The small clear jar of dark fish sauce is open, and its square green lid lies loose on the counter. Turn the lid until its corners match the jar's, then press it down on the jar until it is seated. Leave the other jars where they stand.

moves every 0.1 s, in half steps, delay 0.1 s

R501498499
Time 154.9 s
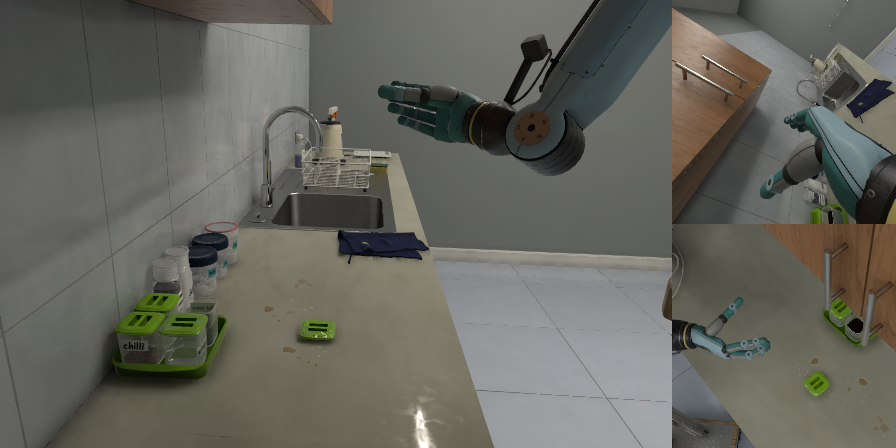C518 R518505436404484524525502597096t515488623i521606624m504606625r487607622l472604602e615439399

Rm500498500
Ri498500500m500481499r500489501l500498501
Ri496500500m500456485r500458494l502476507
Ri495500500m502444462r502436467l506446496
Rm502458456r503448447l507438468
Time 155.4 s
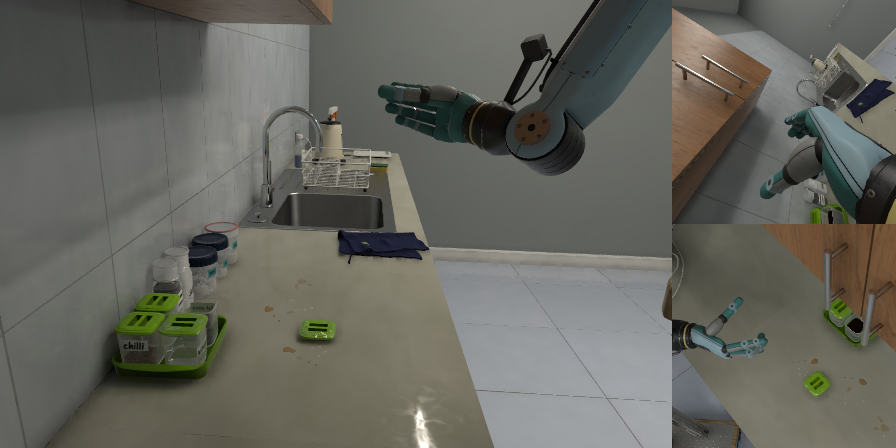C518 R518505436404484525525502597081t515488623i517606624m504562610r488564614l474578609e615439399

Ri498500500m502482468r502476456l504462454
Rl502488462
Rm500499494l500500484
Ri499500500m500500496r500501495l501500494
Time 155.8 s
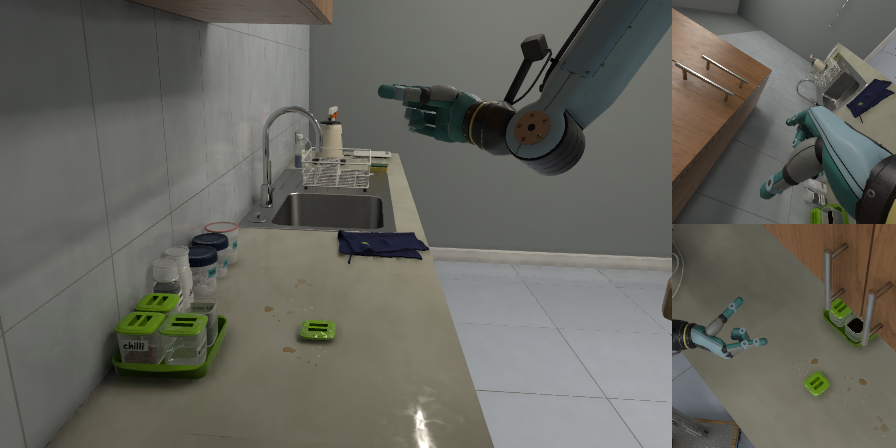C518 R518505436404484525525502597072t515488623i516605624m506544578r490540570l479539562e615439399

R498510506500496497500t500503501i500497501
R490526515502492491500t500506502i500494502m500500498
R480552528505484483500t500518504i500482504m500500497r500500497l500501498
R473578540507478477500t500501500i500499500m500500499r500500499l500500501
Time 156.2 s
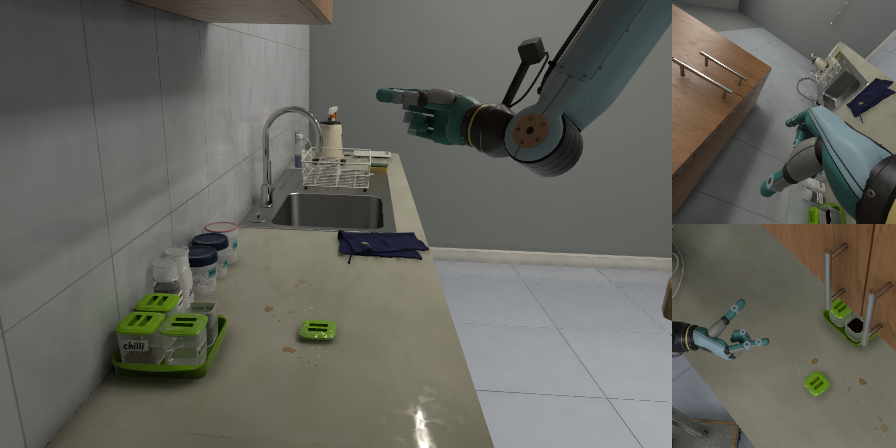C518 R517508438403487521521500598061t515494625i515598626m506544574r490540566l479539559e613440399

R470602549508472470500i500504499l500500501
R471614551509468465500m500500501r500500501
R473620551508468464500
R473622548508466464500
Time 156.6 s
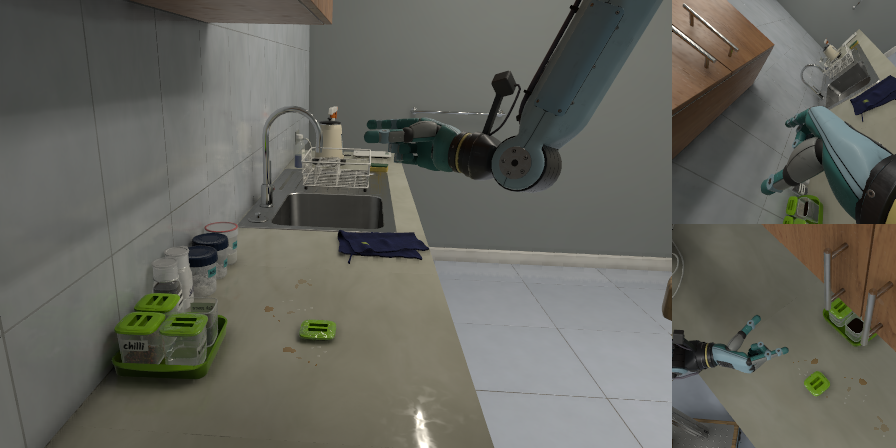C518 R511525445400503505505493600066t515492624i515602625m506544574r490540566l479539560e601444402

R476626545508466464500
R477626544509466463500e405552541
R479626542509466463500
R478626540509468463500
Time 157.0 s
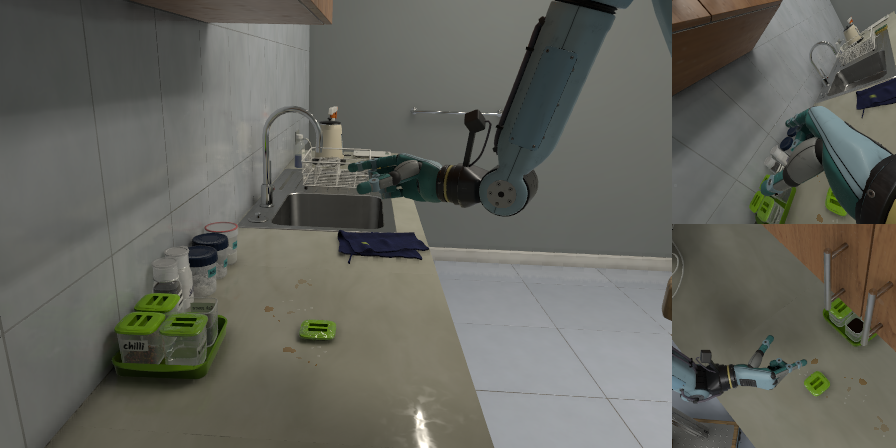C518 R507546451403522488485489598066t515491624i515602625m506544574r490540566l479539560e586452408

R478626540508468464500
R478626537508468464500
R477626535509466465500e423572554
R477628533511466464500e427574550
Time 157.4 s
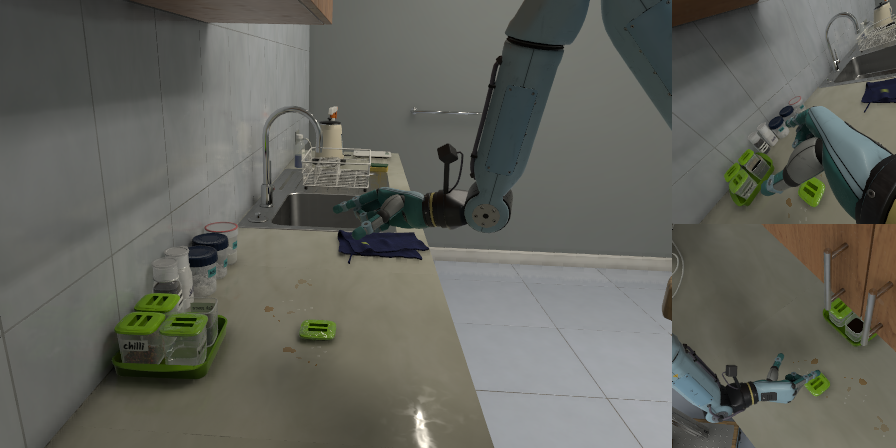C518 R504566456413541473467490594066t515491624i515602625m506544574r490540566l479539560e573462417

R475628528511466464500e431578545
R475628526509468463500e436578542
R473628521508468464500e439580539
R471628515508468464500e443582538
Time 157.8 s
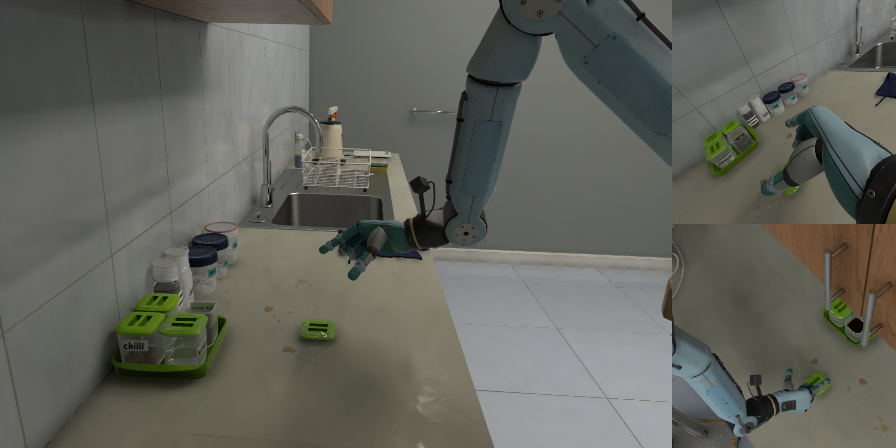C518 R500587460428558461449493586066t515491624i515602625m506544574r490540566l479539560e562474424

R471622509509470468500e447580530
R472610502508474473500e452576519
R477590496506482481500
R483568493
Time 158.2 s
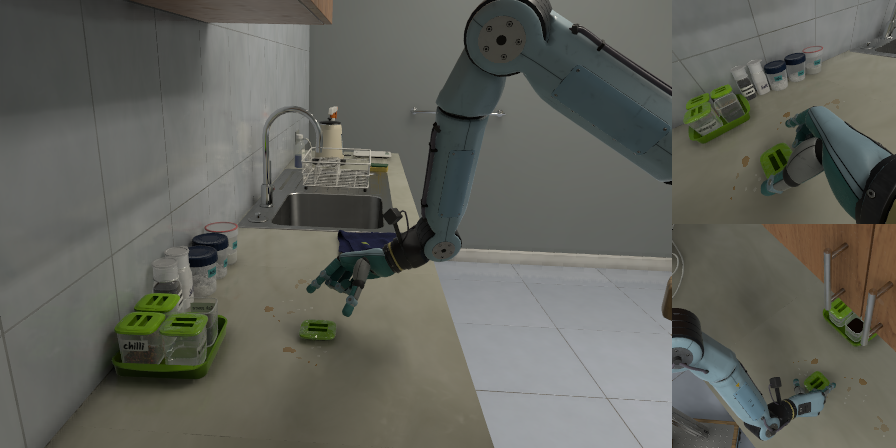C518 R496606461444569454436499577066t515491624i515602625m506544574r490540566l479539560e554486428

R490544494
hold
hold
R500500497
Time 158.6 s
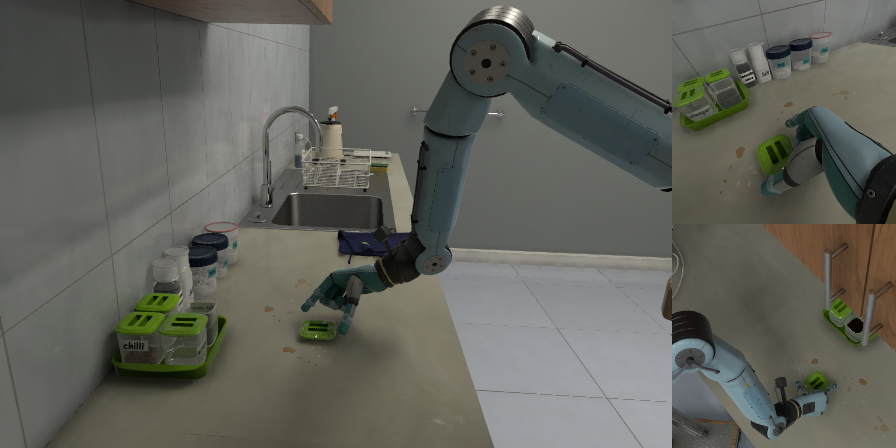C518 R494612460446571454435500576066t515491624i515602625m506544574r490540566l479539560e552491428

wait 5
R503496500
hold
hold
R503496500
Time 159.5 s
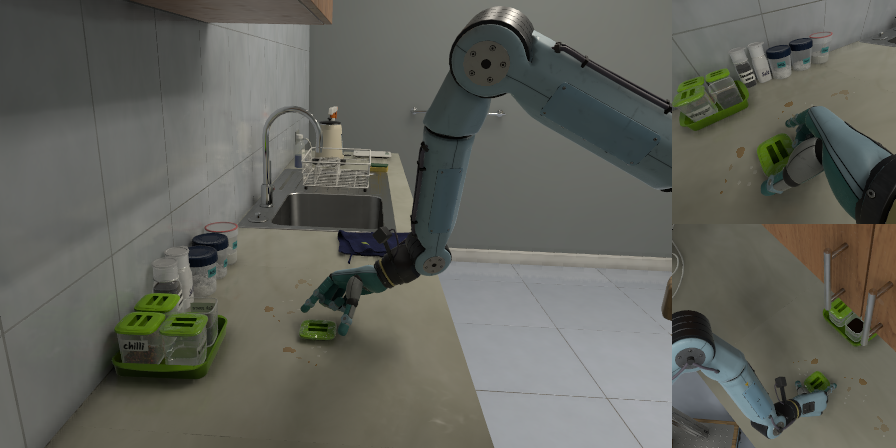C518 R494612460446571454435500576066t515491624i515602625m506544574r490540566l479539560e552491428

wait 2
R501498499
R500500497
R497504495
R495506493
R495508493
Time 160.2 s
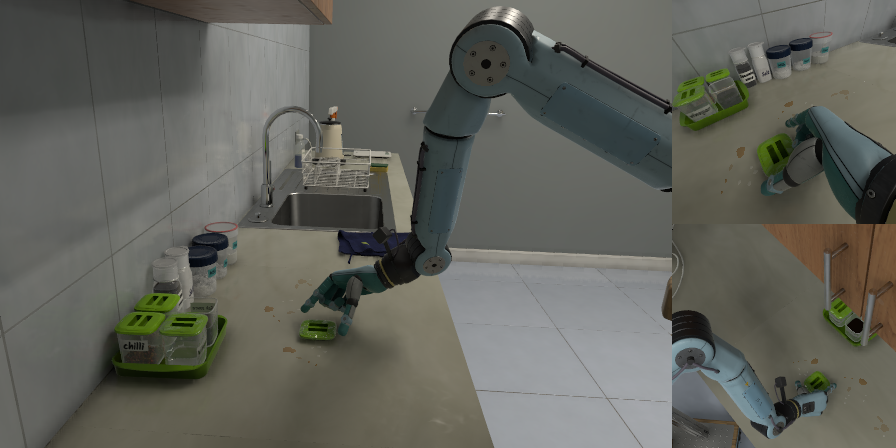C518 R494612460446571454435500576066t515491624i515602625m506544574r490540566l479539560e552491428

R497506495
R496508496
R494506495
R494508495
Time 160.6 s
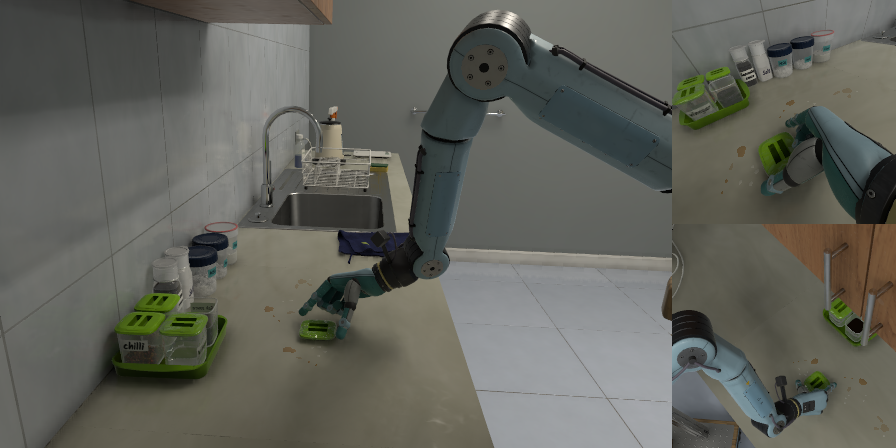C518 R493614459446571454435500576066t515491624i515602625m506544574r490540566l479539560e551492428

R497508495
R500510497
R501512499
R501512499
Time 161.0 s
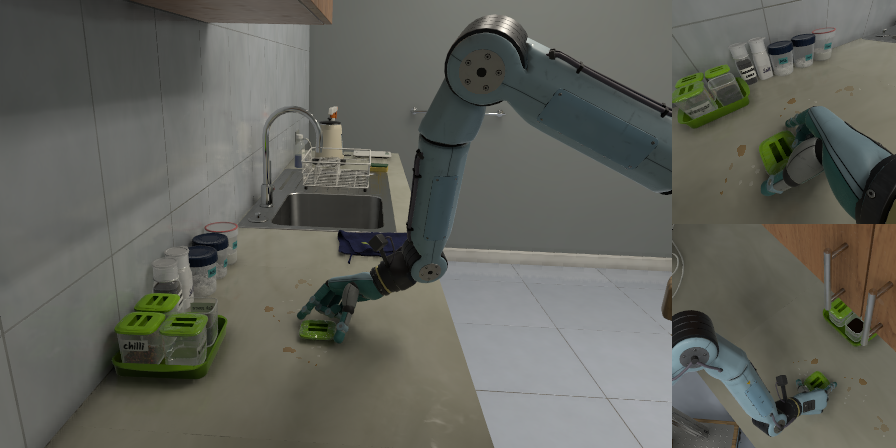C518 R493615459446571454435500576066t515491624i515602625m506544574r490540566l479539560e550494428

R501514499
R501512499
hold
R501496499
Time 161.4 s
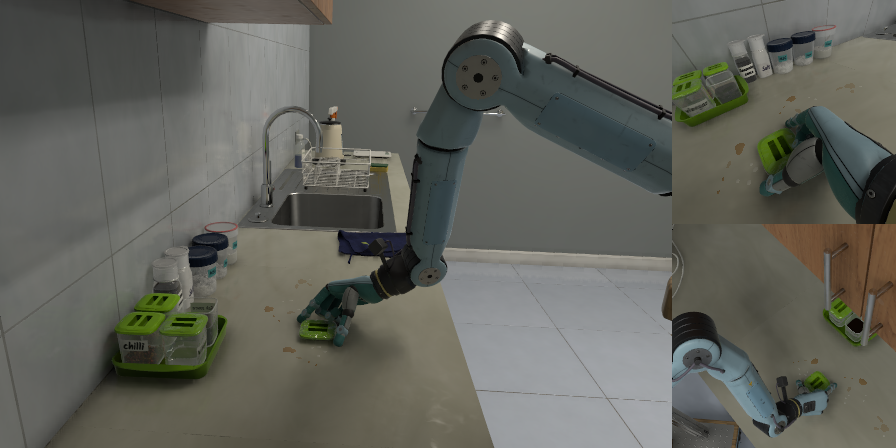C518 R493617459446570454435500576067t517491624i516602625m506544574r490540566l479539560e549495428

Rt497501501
hold
Rt497501500
hold
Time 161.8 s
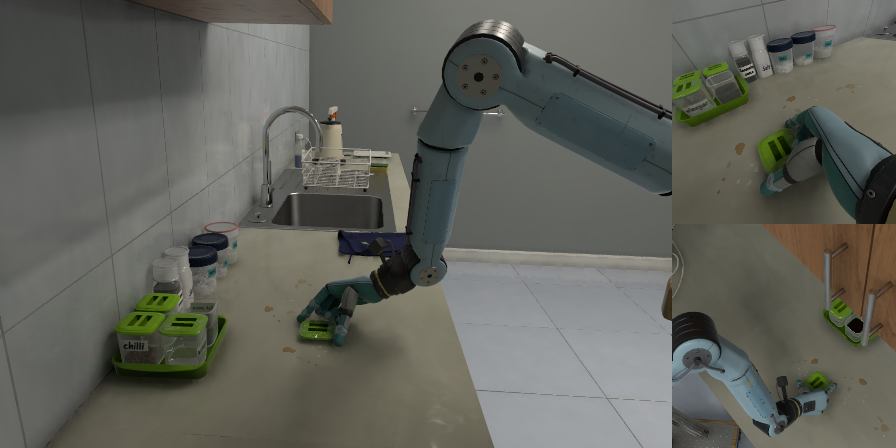C518 R493617459446571454435500576067t516491624i515602625m506544574r490540566l479539560e550495428

hold
R501496499t499504501i500498501
Rt500507501i500495501
R501494499i500496500
Ri500496500
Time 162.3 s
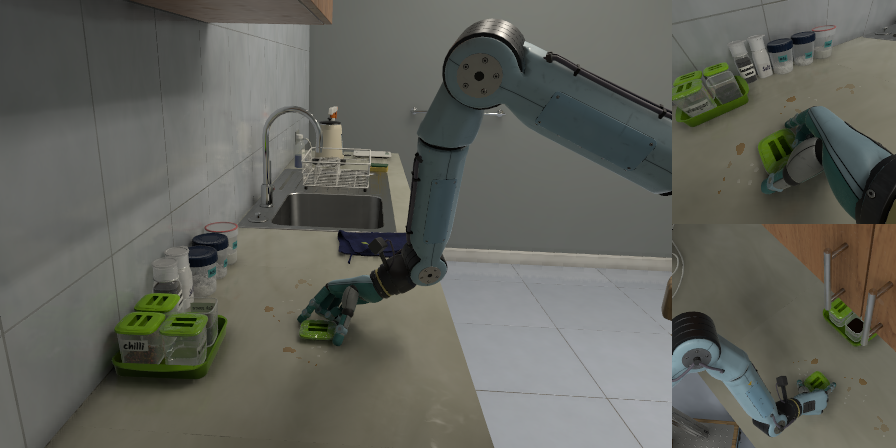C518 R493616458446571454435500576059t516496625i515597626m506544574r490540566l479539560e550495428

Rt499504500i499497500
Ri499496500
Rt500503500i500496500
Rt500501500i501499500
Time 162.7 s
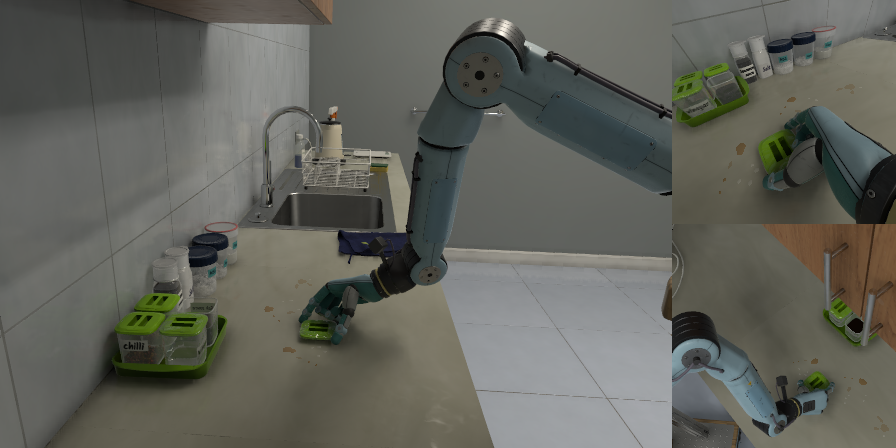C518 R493616458446571454435500576055t515498625i515594625m506544574r490540566l479539560e550494428

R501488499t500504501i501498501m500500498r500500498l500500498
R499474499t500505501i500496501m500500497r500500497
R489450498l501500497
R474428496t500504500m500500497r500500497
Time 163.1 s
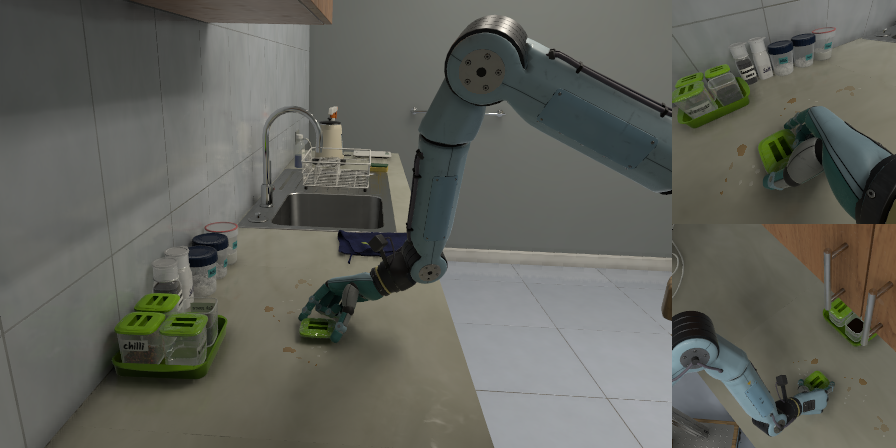C518 R492612458446571454435500576055t515499625i515594626m506544571r490540563l479539557e551492428

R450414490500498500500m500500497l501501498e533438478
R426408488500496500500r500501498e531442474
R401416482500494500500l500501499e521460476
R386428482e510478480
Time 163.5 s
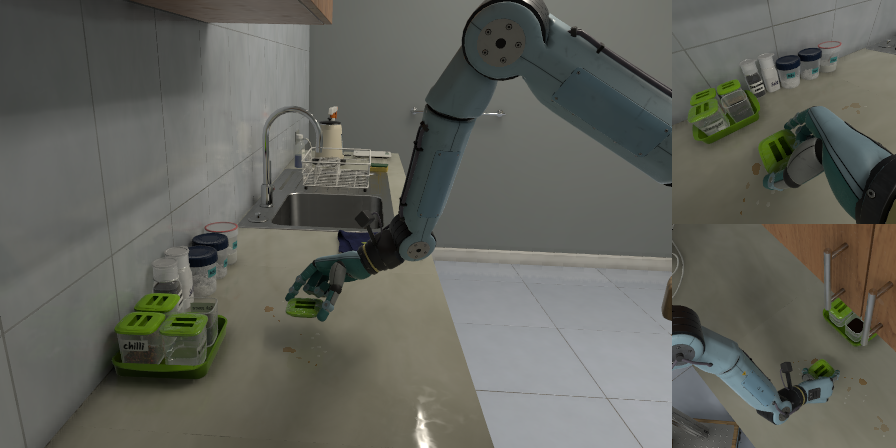C518 R482600457447570453433500575051t515502625i515592626m506544569r490541561l479540556e556483424

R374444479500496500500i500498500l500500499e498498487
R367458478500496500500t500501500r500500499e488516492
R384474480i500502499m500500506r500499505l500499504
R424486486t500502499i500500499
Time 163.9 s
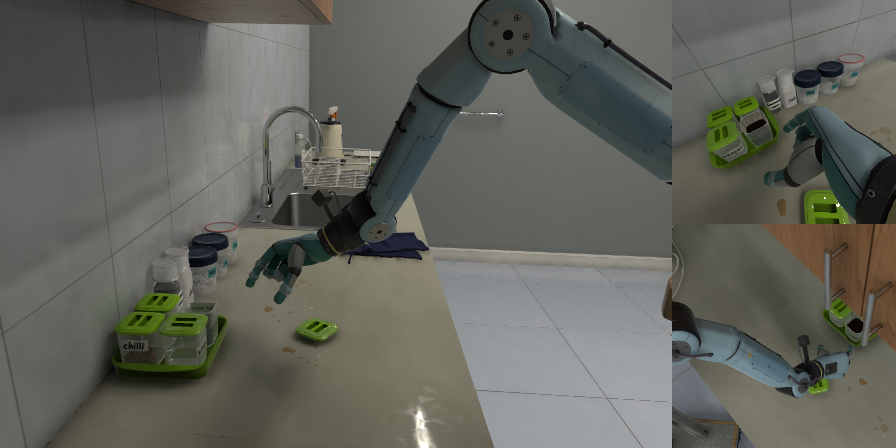C518 R460593453449571451431501573048t515504625i515591626m506544571r490540563l479539557e555484423

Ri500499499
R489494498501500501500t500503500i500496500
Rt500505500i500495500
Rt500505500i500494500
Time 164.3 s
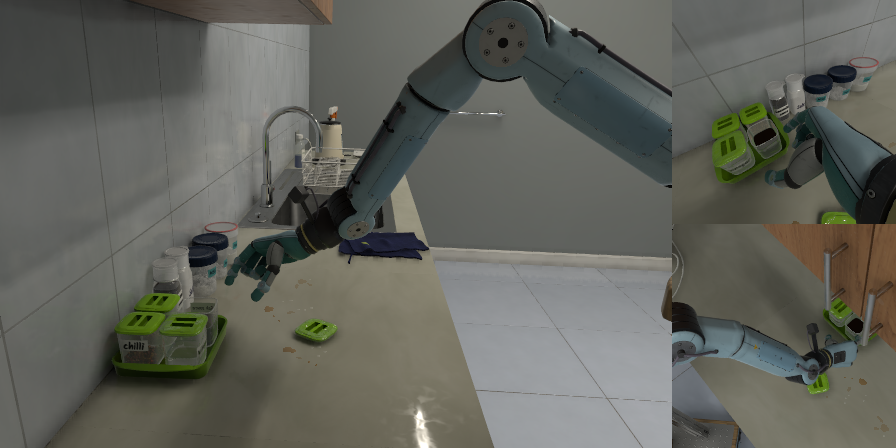C518 R457593453449571451431500573044t515507624i515587625m506544574r490540566l478539559e554486423

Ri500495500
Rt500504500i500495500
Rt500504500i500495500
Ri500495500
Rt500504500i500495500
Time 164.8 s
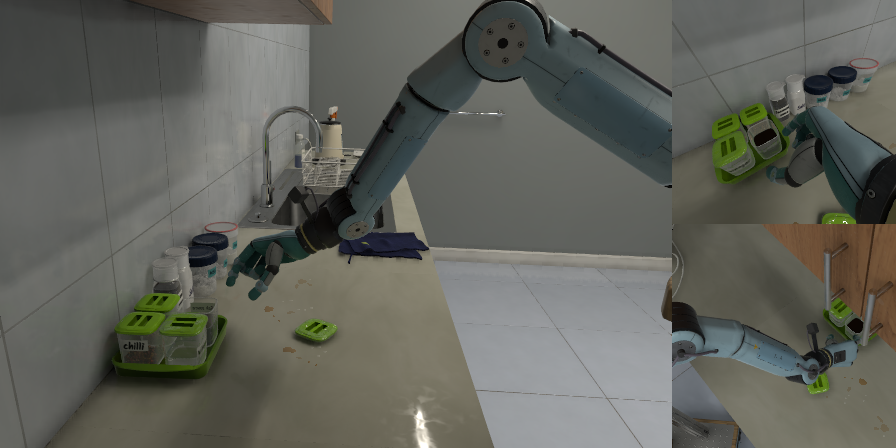C518 R457593453448571451431500573034t515513624i515580625m506544574r490540566l478539559e554486423

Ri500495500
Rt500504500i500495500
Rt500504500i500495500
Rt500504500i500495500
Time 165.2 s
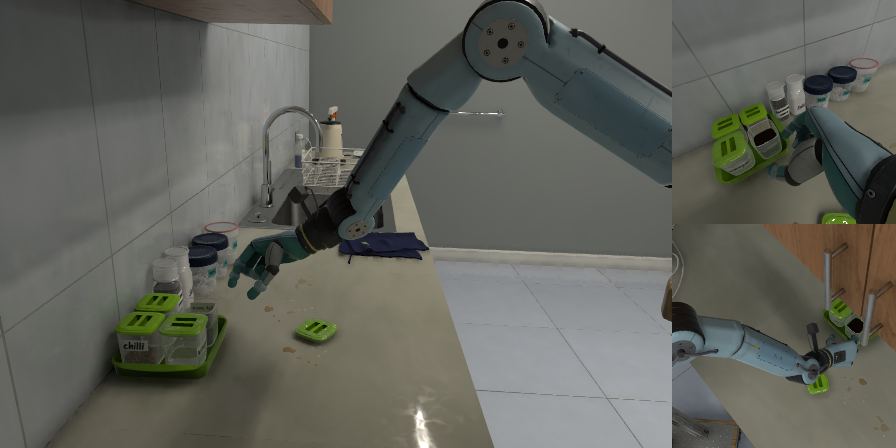C518 R457593453448571451431500573027t515516624i515574625m506544574r490540566l478539559e554486423

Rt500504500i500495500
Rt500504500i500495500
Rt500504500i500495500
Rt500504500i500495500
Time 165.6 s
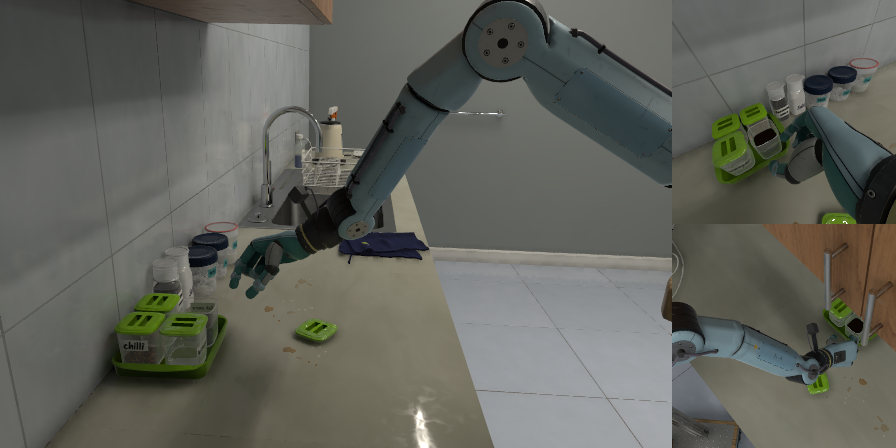C518 R457593453448571451431500573020t515521624i516568626m506544574r490540566l478539559e554486423

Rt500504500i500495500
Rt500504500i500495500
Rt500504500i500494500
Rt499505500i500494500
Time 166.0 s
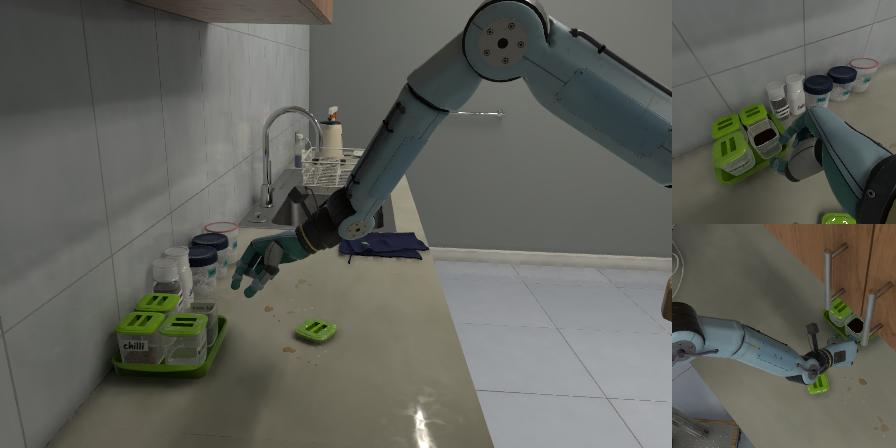C518 R457593453448571451431500573012t516526624i516562626m506544574r490540566l478539559e554486423

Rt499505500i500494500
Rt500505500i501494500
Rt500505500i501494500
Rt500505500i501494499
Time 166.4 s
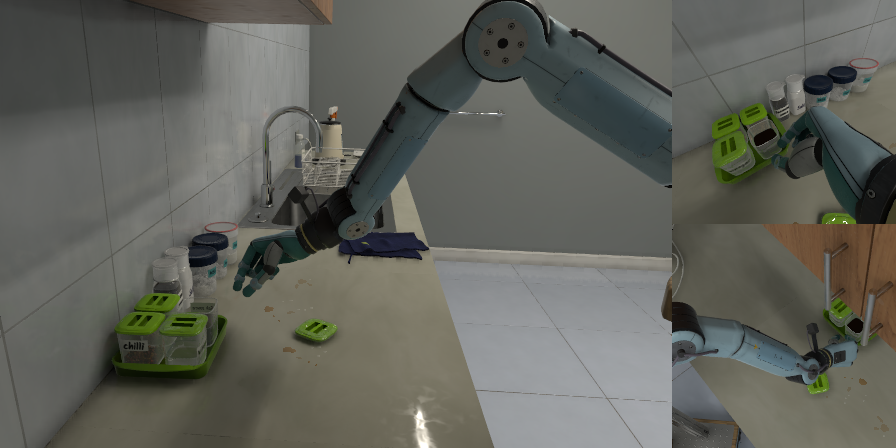C518 R457593453448571451431500573003t515531624i516555626m506544574r490540566l478539559e554486423

Rt500505500
R513500501500504500500t500499500i499508500
R533504502500510500500t500495500i498513500
R561508506500520500500t500491500i498516500
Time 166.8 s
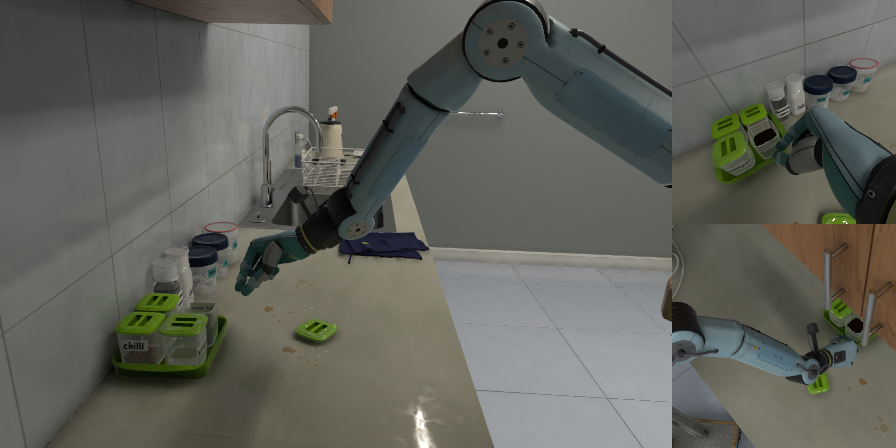C518 R458593453448571452432500573000t515535624i516555625m506544574r490540566l478539559e554485422

R591512509500532500500t500489500i499513500
R614520513500540500500t500488500i500513500e504478432
R628526515500546500500t500488500i500512500e501486426
R631532515500546500500t500488500i500512500e495496427
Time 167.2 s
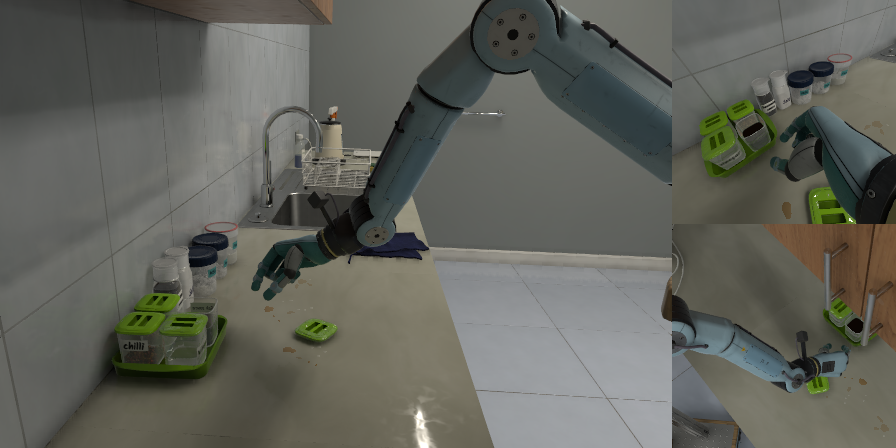C518 R471595455441570460445500583021t515522624i515572625m506544575r490540566l478539559e555482414

R631540515500548500500t500488500i500511500
R615550511500546500500t500489500i500511500
R591562509501542499500t500489500i500511500
R560564505501532499500t500489500i500511500
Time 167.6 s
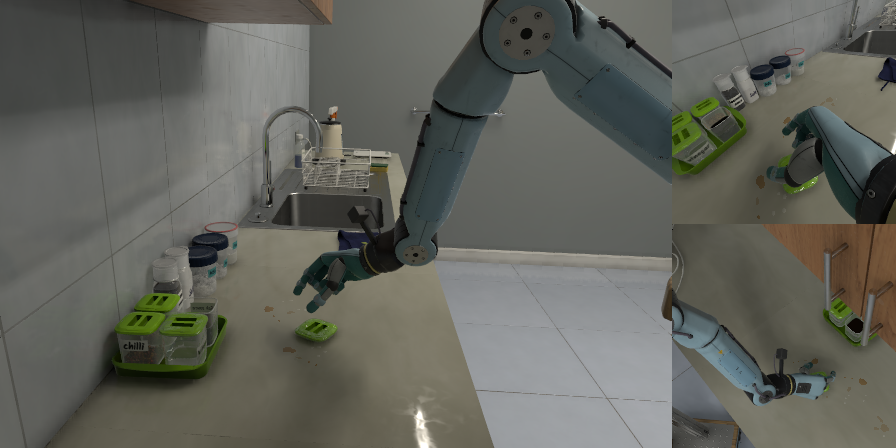C518 R490602458433570476467501594042t515508625i515586625m506544574r490540566l478539559e553484404

R531558501501522499500t500488500i500511500
R511544499t500488499i500511499
hold
hold
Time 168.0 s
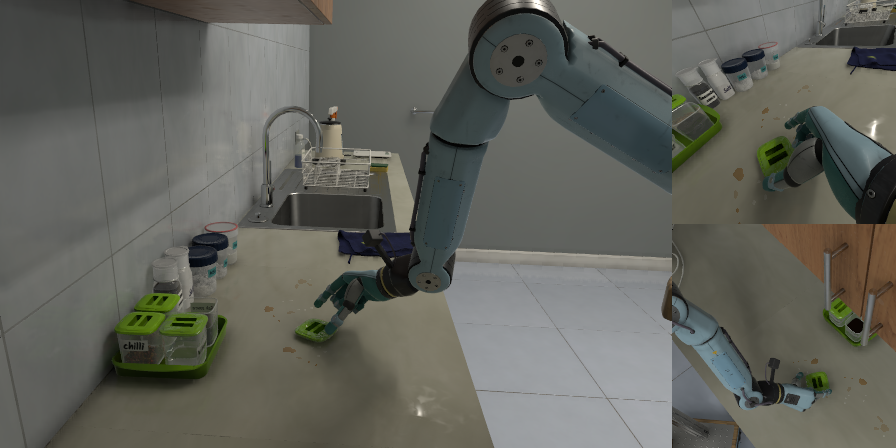C518 R495611458431571485478500598064t515493624i515601625m506544574r490540566l478539559e549491401

Rt500499500
hold
hold
R501500499
R499502499
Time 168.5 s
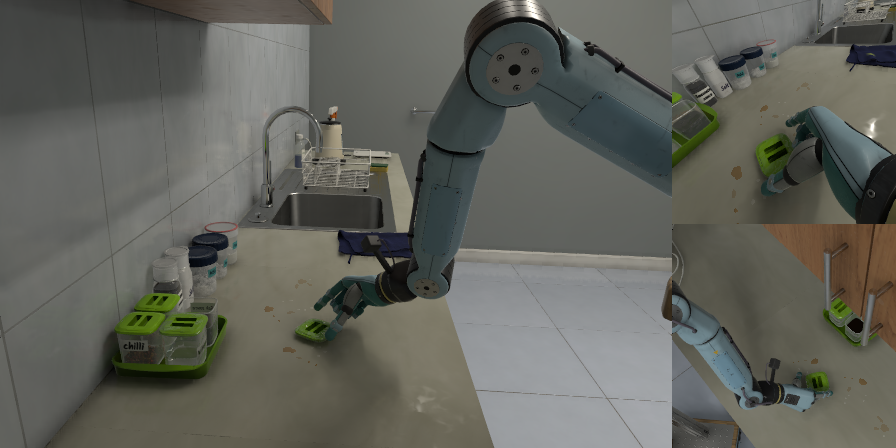C518 R495612458431571485479500598067t515491624i515602625m506544574r490540566l478539559e548492400

R494506498
R491506498
R491508498
R491506498e494516492
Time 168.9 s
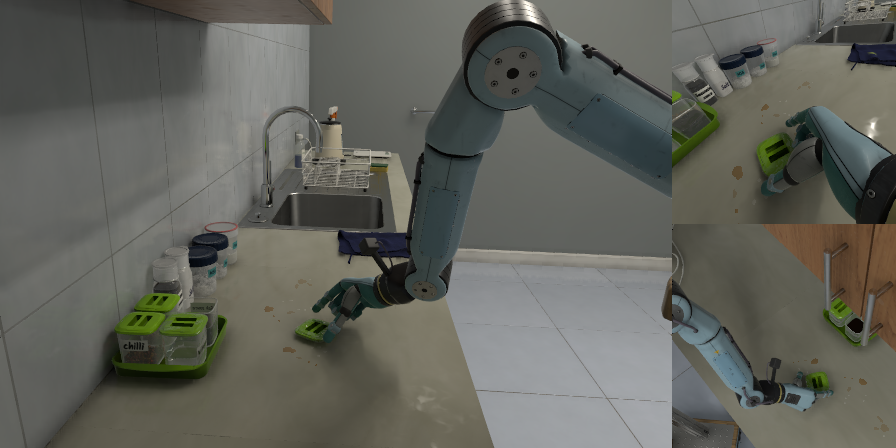C518 R494613458431571485479500598067t515491624i515602625m506544574r490540566l478539559e548493400

R491508498
R493506496
R494508498
R497510497
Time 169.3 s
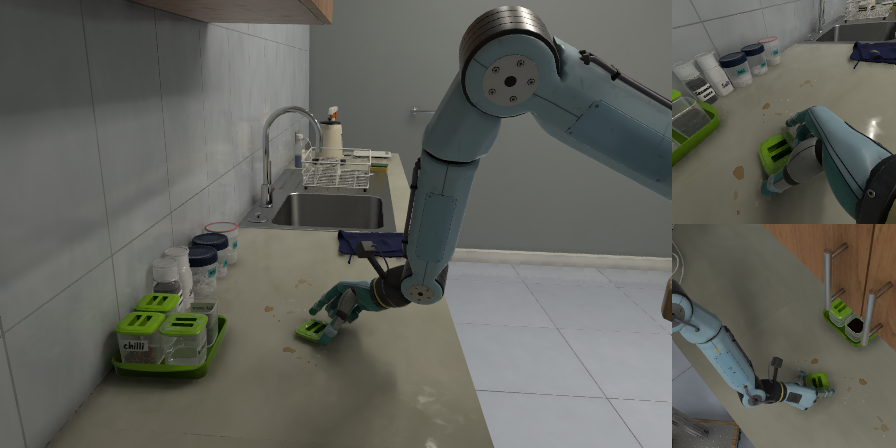C518 R492614458431571485479500598067t515491624i515602625m506544574r490540566l478539559e547495399

R499512499
R501512499
R501512499
R503512500
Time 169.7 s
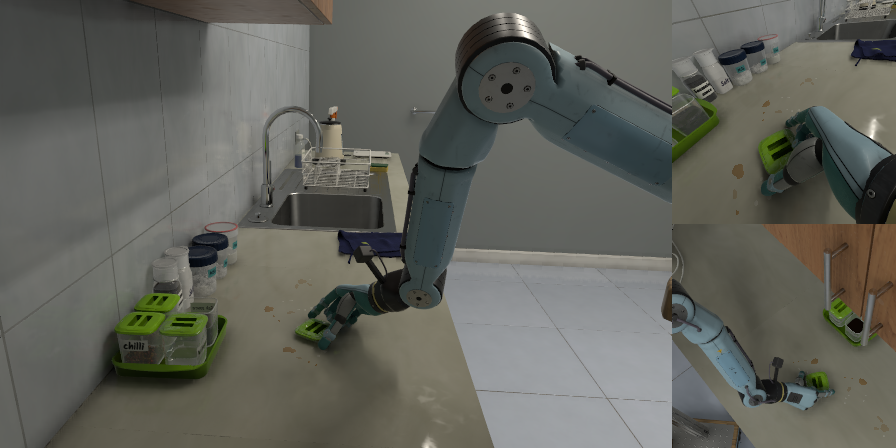C518 R492617458431571485479500598067t515491624i515602625m506544574r490540566l478539559e546497399

R503510500
R501496499
Ri499500500
Rt497501500i498500500
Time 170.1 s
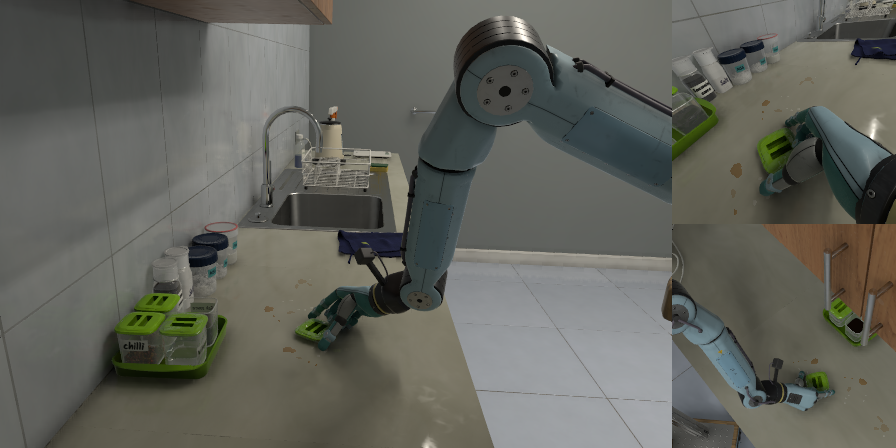C518 R492617458431571485479500598067t516491624i515603625m506544574r490540566l478539559e546497399

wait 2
Ri500499500
Rt499505501i500495501
R501496501t499506501i500493501
Rt500506500i500493500
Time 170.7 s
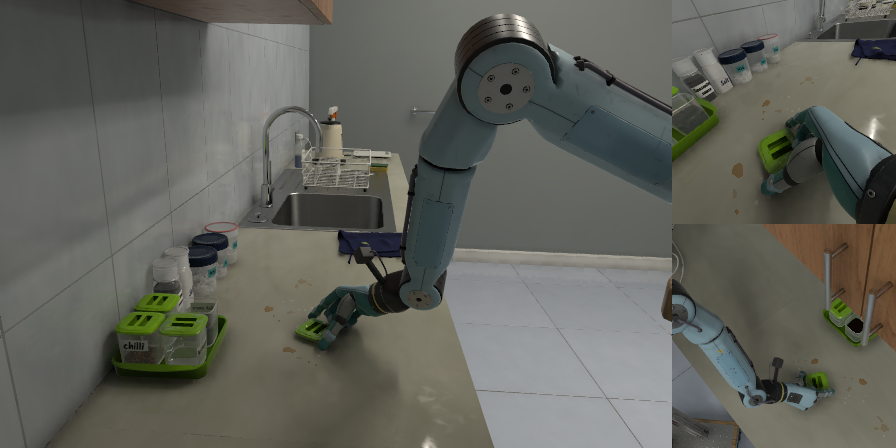C518 R492616458431571485479500598063t515494625i515599625m506544574r490540566l478539559e546496399

Ri500494500
Rt500504500i500495500
R501498499t500505500i500494500
Rt500501500i500497500
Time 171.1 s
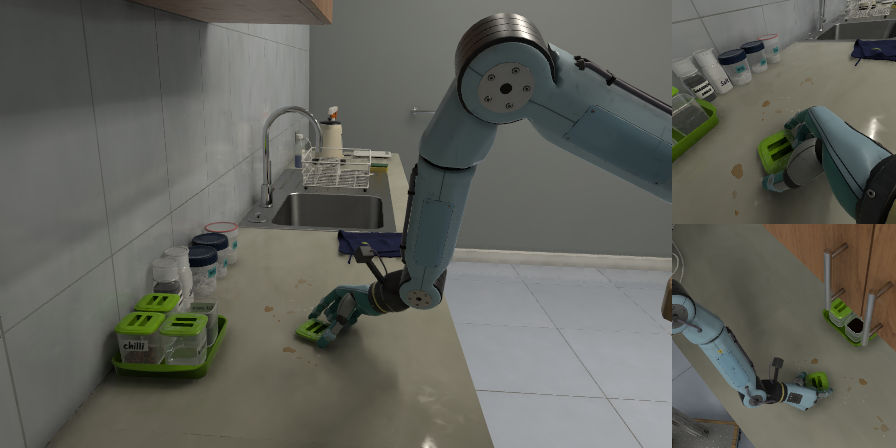C518 R492616458431571485479500598056t516498624i515594625m506544574r490540566l478539559e546496399

Rt499505501i500495501m500500499r500500499
Rt499506501m500500497r500500497l501500498
Rt500507501i500494501
Rm500500497r500500497l501500497
Rm500500497r500501498
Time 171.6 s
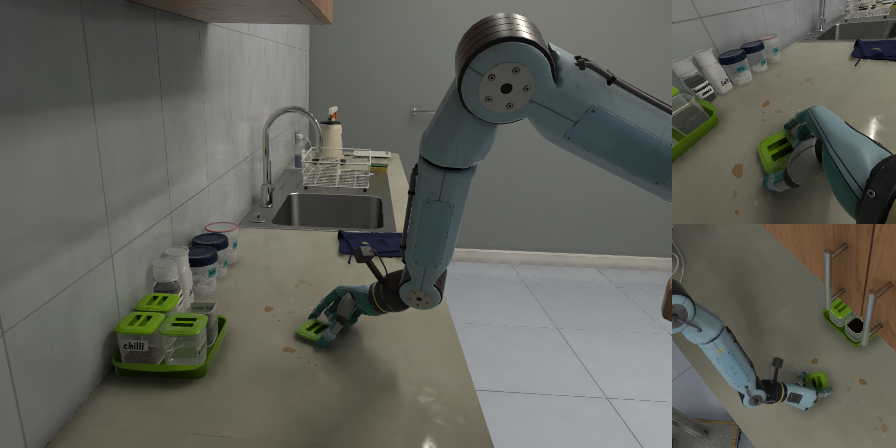C518 R492616458431571485479500598055t516499625i515593625m506544571r490540563l479539557e546496399

hold
Rm500500498r500501498l500501499
hold
R501496499
R501492499
R501482499
R500472500
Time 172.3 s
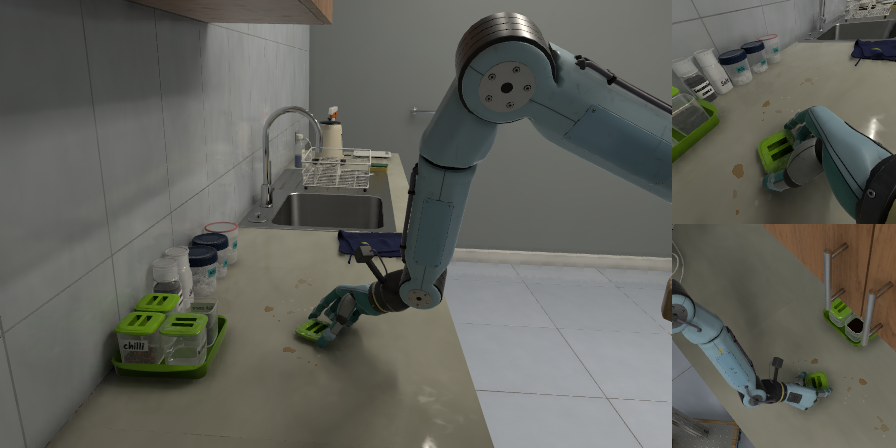C518 R492616458431571485479500598055t516499624i515593625m506544569r490541561l479540555e546496399

R494456500501498501500
R486438498500494500500
R466422496500484500500e535438515
R442412494500474500500
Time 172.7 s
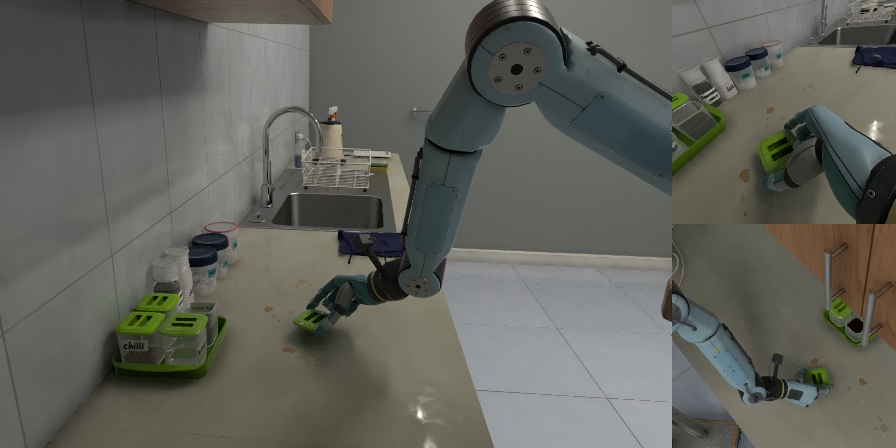C518 R490608457432571483476500597055t516499624i515593625m506544569r490541561l479540555e550489400

R414414491500464500500
R393424488499460501500
R379440486500458500500
R372454485500458500500e505502573
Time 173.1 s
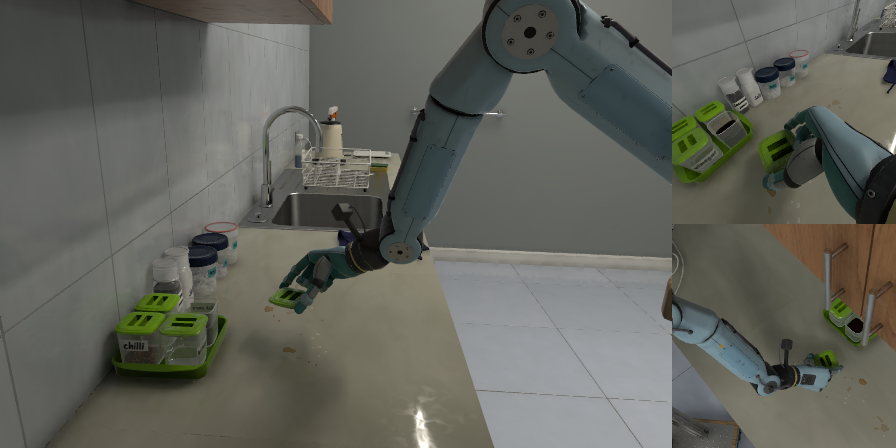C518 R475596455436571470458500591055t516499624i515593625m506544569r490541561l479540555e555481408

R367468484501456501500e493522577
R363482483500456500500e485540586
R367494484499460501500
R379502486499468501500
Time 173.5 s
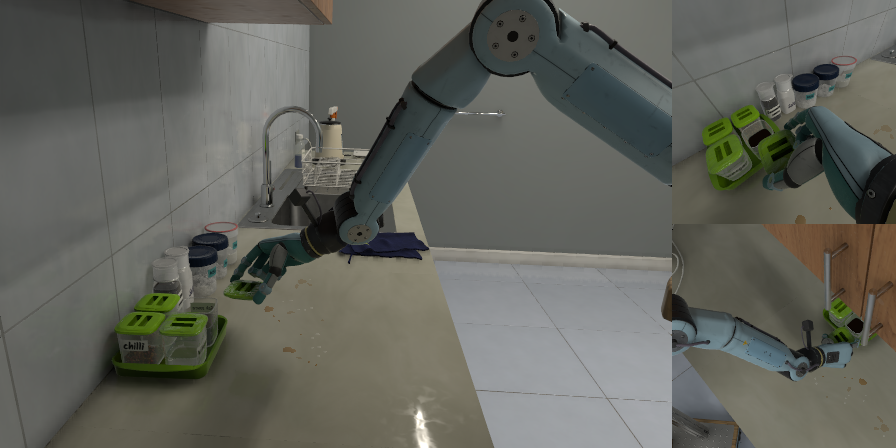C518 R452593451446571455436501577055t516499624i515593625m506544569r490541561l479540555e553486421

R400506489500476503500
R423508491
R446508492
R468506493500498500500
